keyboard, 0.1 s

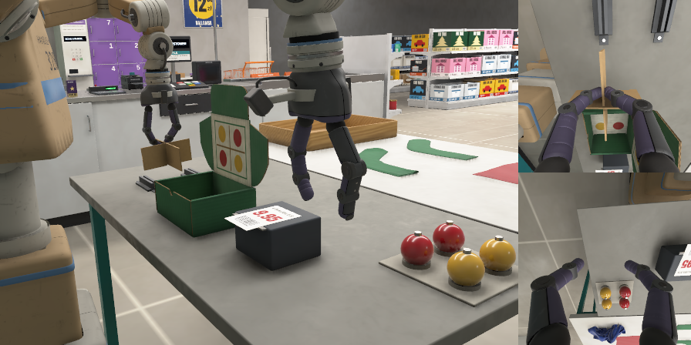R 72 166 533, 8 100 4, -45 -1 89, 62, tips 0 -40 146, 0 39 146. L -246 215 1175, 0 100 1, 84 0 54, 0, tips 0 6 145, 0 -8 146. Base. Camera 358, -1 24 97, 100 3 0

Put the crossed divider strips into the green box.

L> d13 s19
